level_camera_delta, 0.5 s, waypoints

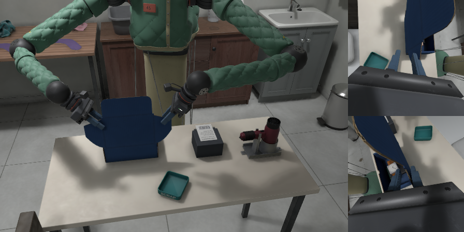R -288 762 974, 74 67 -7, -9 0 -100, 26. L -31 722 958, -59 81 5, 9 0 100, 31. Base. Camera 964, 0 60 80, 100 0 0

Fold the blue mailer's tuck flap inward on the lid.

R460501505501500522500 L502542496499499497496
